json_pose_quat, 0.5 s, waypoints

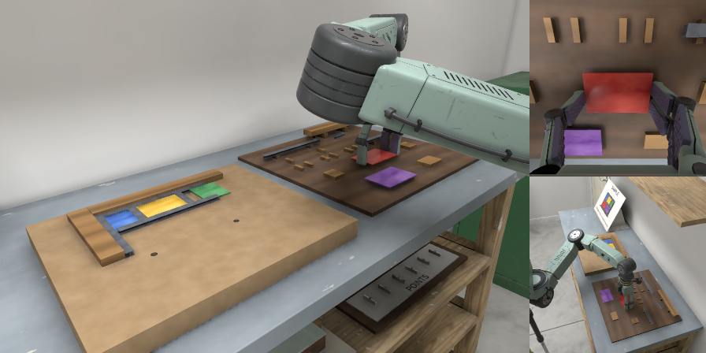R 649 -85 27, 1 0 -100, 1 -100 0, 87. Base. Camera 174 593 313, 73 -57 -39, -62 -78 -3
{"arm": {"position": [0.649, -0.085, 0.027], "rotation": [0.002, 1.000, 0.004, 0.003], "gripper": 0.087}, "base": [0.000, 0.000, 0.000]}

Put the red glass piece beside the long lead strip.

{"arm": {"position": [0.648, -0.071, 0.067], "gripper": 0.078}}
